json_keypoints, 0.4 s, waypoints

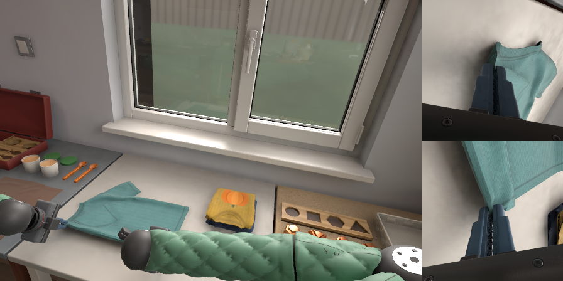R 615 -204 32, 66 -1 -75, 75 -1 66, 4. L 620 147 31, 66 -1 -75, 75 -2 66, 3. Base. Camera 104 -405 686, 88 15 -46, 20 -98 7
{"right": {"points": [535.8, -203.0, 121.5, 606.6, -204.1, 23.9, 624.3, -204.4, 39.6]}, "left": {"points": [541.1, 147.6, 120.8, 628.9, 146.5, 38.2, 611.4, 146.9, 22.9]}, "base": [0.0, 0.0, 0.000]}

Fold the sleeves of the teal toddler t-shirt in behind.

{"right": {"points": [534.9, -204.3, 121.9, 604.4, -204.2, 23.4, 622.7, -204.6, 39.3]}, "left": {"points": [535.6, 147.2, 120.6, 623.4, 147.0, 38.0, 605.5, 147.3, 22.3]}}
